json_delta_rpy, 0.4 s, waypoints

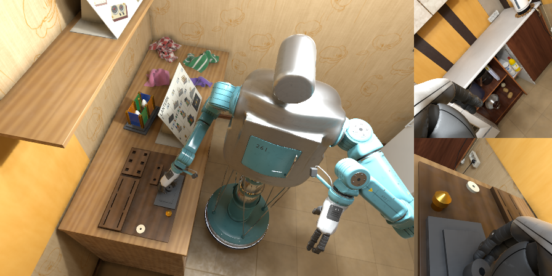R 238 -400 39, 0 0 -100, 79 -62 0, 33, tips 15 22 125, 24 70 126, 6 71 126. L 376 171 473, 0 0 -100, -100 0 0, 96, tips 15 12 123, 21 -106 124, 4 -106 125. Base. Camera 722 -114 1271, -56 -14 -82, -33 94 7

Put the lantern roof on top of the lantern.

{"right": {"position": {"x": 0.0, "y": -0.2, "z": -0.3}, "grip": 0.12, "thumb": {"thumb_x": 1.0, "thumb_y": 11.6, "thumb_z": -2.6}, "index": {"index_x": 0.2, "index_y": -8.2, "index_z": -1.6}, "middle": {"middle_x": 0.0, "middle_y": -7.0, "middle_z": -1.6}}, "left": {"position": {"x": 0.0, "y": -0.1, "z": 0.0}}, "base": {"forward": -0.2, "left": 0.0, "turn_left": 0.0}}
